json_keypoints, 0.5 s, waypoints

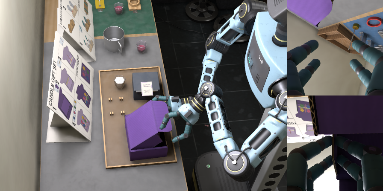R 504 -54 123, 100 -3 -6, 3 100 4, 0, tips 18 -9 130, 19 6 129, -19 9 130, -19 -7 129. L 460 143 226, 72 33 -61, -61 73 -32, 52, tips 19 34 131, 19 -34 131, -19 -34 131, -19 34 131. Base. Camera 722 1072 1663, -10 -61 -79, -99 13 2
{"right": {"points": [384.4, -50.3, 130.4, 503.8, -64.1, 123.0, 504.5, -44.1, 123.7], "thumb": [18.4, -9.5, 130.1], "index": [18.6, 6.5, 128.6], "middle": [-18.6, 9.1, 130.2], "ring": [-18.6, -7.1, 128.7]}, "left": {"points": [373.3, 103.7, 299.4, 437.9, 169.5, 214.5, 481.4, 117.3, 237.5], "thumb": [18.8, 34.1, 131.3], "index": [18.6, -33.8, 130.9], "middle": [-18.6, -34.1, 131.4], "ring": [-18.6, 34.1, 131.4]}, "base": [0.0, 0.0, 0.000]}

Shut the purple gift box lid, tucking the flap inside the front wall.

{"right": {"points": [384.7, -50.3, 130.1, 504.1, -64.0, 122.7, 504.7, -44.0, 123.4], "thumb": [18.4, -9.8, 130.5], "index": [18.6, 6.9, 129.0], "middle": [-18.6, 8.5, 130.5], "ring": [-18.6, -7.3, 129.0]}, "left": {"points": [443.2, 59.9, 364.2, 444.7, 98.3, 244.9, 511.4, 76.3, 260.3], "thumb": [18.8, 34.4, 131.3], "index": [18.6, -33.9, 130.9], "middle": [-18.6, -34.3, 131.4], "ring": [-18.6, 34.2, 131.4]}, "base": [-0.1, -0.1, 0.000]}
